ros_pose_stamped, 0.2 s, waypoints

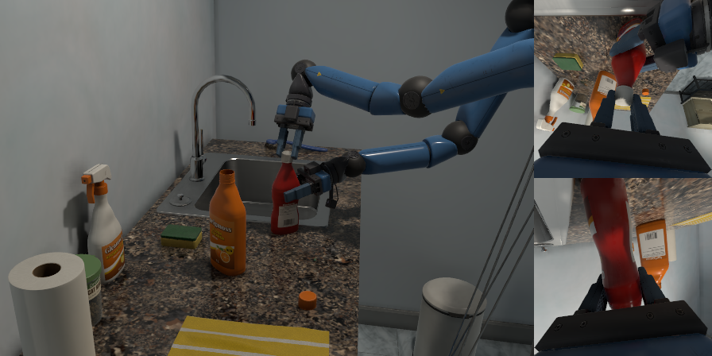R 683 57 119, 79 58 -21, -59 81 0, 52. L 676 53 228, 11 56 -82, -98 19 0, 29. Camera 516 1328 681, 15 -91 -38, -98 -17 2
right_pose: {position: {x: 0.6828, y: 0.0574, z: 0.1192}, orientation: {x: -0.242, y: 0.738, z: 0.197, w: 0.598}}
right_gripper: {position: 0.0521}
left_pose: {position: {x: 0.6765, y: 0.0527, z: 0.2283}, orientation: {x: -0.606, y: 0.736, z: 0.191, w: 0.232}}
left_gripper: {position: 0.0295}

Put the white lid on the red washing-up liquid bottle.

right_pose: {position: {x: 0.6826, y: 0.0577, z: 0.1189}, orientation: {x: -0.243, y: 0.739, z: 0.196, w: 0.597}}
right_gripper: {position: 0.0424}
left_pose: {position: {x: 0.6767, y: 0.0528, z: 0.2259}, orientation: {x: -0.547, y: 0.782, z: 0.172, w: 0.246}}
left_gripper: {position: 0.0013}
